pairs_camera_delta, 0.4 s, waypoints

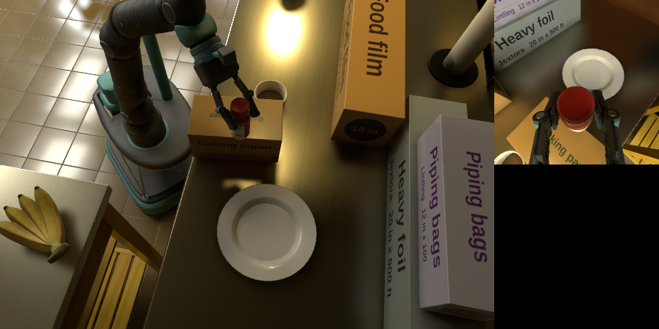R -10 -97 735, 46 84 28, -81 53 -26, 41. Camera 1760, 1 -43 -90

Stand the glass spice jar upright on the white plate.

position x=+25 y=+153 z=+15 rotation rx=-0.3 ry=+2.2 rz=+4.2 grip=-11
